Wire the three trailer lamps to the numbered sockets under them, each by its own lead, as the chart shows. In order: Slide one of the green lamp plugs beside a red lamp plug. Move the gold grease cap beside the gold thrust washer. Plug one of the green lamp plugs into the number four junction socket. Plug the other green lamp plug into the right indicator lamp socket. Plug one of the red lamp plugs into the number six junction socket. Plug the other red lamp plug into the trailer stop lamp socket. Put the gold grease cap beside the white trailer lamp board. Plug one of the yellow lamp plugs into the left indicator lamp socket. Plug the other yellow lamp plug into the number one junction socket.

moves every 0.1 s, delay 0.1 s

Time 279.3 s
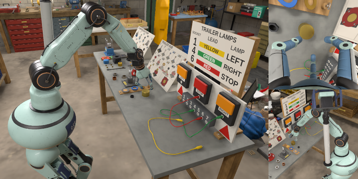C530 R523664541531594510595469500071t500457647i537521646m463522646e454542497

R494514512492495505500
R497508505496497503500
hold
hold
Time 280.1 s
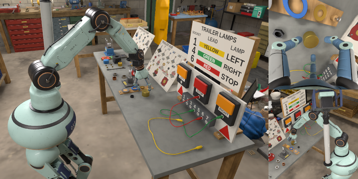C530 R522671544526596505596474506071t500457647i537521646m463522646e457548502

R501516498
R500515499
R500511500
R500506500
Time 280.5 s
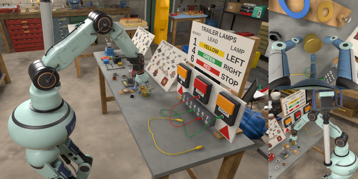C530 R522677543526596505596474506071t500457647i537521646m463522646e459552503

hold
hold
Rt500505500i496498500m504498500
hold
Rt500505500i496498500m504498500
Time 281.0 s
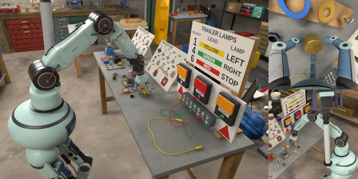C530 R522677543526596505596474506065t500460647i535520646m465520646e459552503

Rt500505500i496498500m504498500
Rt500505500i496498500m504498500
Rt500505500i496498500m504497500
Rt500505500i496498500m504497500
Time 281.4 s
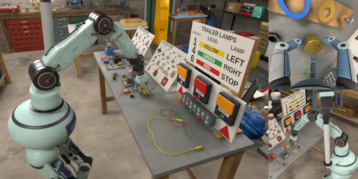C530 R522677543526596505596474506056t500465647i531518646m469518646e459552503

Rt500505500i496498500m504497500
Rt500499500i501500500m504498500
Rt500504499i495497499m505497499
Rt500508497i490493497m510494497
Rt500513496i484491495m513492495
hold
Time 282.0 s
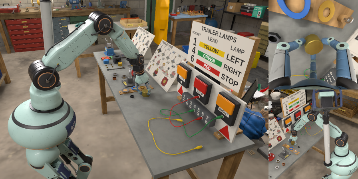C530 R522677543526596505596474506051t500468646i529517647m471516647e459552503

Ri486492495m513493495
hold
hold
R501497500
R502494499
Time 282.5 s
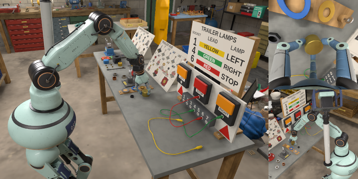C530 R522677543526596505596474506050t500468646i529517646m471516646e459552503

R505491498
R510489496
R518488492
R527489489
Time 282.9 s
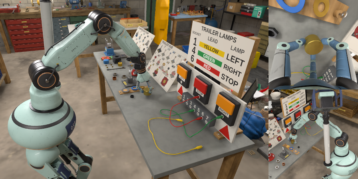C530 R527672541526596505596474506050t500468646i529517646m471516646e459551501

R537491485
R545495481
R549499480
R549503481
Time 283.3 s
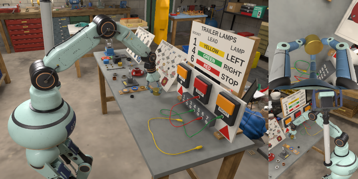C530 R545670534526597505596474506050t500468646i529517646m471516646e467558496

R543507485
R535510489
R525511493
R516511496
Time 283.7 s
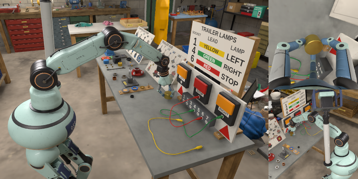C530 R561674528525597505596474506050t500468646i529517646m471516646e475571494

R510508498
R506506500
R502504501
R500503500
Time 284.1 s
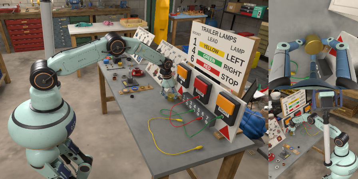C530 R564677528526596505596474506050t500468646i529517646m471516646e476576494

R500502500
hold
Ri487491495m514494495
hold
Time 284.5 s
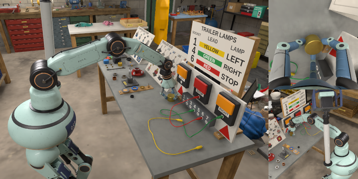C530 R564677528526596505596474506050t500468646i529517646m472516646e476576494

hold
R500501500
R500502500
R500503500
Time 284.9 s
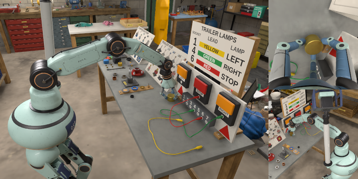C530 R564678528526596505596474506050t500468646i530517646m472517646e476576494

R500500500
hold
hold
hold
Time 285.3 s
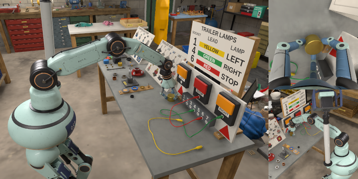C530 R564678528526596505596474506050t500468646i530517646m472517646e476576494

Rt500510497i485492495m512492496
hold
Rt500508498i488494496m510494497
Rt500503499i496497499m504498499
R500500500499499500500t500499500i501500500m500501500
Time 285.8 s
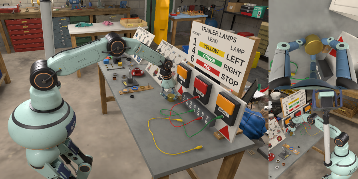C530 R564678528526596505596474506051t500468646i529517646m471516646e476576494

Rt500497500i503501500m498502500
R500499500500500500500t500495500i504502500m496503500
R500496500t500492500i506503500m494504500
R500492500i504502500m495503500
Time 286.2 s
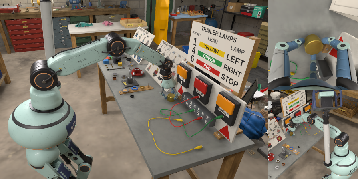C530 R564677528526596504596474507060t500463646i533519647m468519647e476576494

R498485500t500496500
R496478499t500499500
R491476497
R486478495
